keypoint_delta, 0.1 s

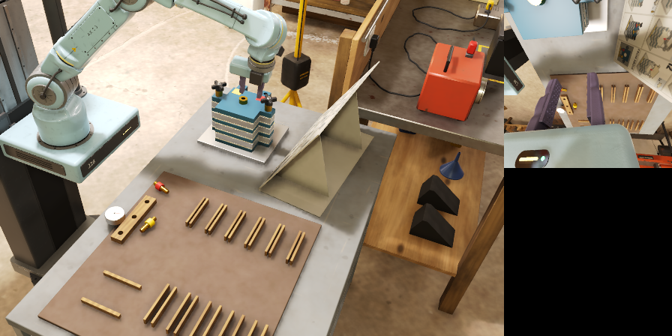R 44 709 1098, -5 99 13, 95 9 -30, 37. Base. Camera 962, 3 66 75, 100 -4 0

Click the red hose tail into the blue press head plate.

R475510459486494511490499527 B500500500
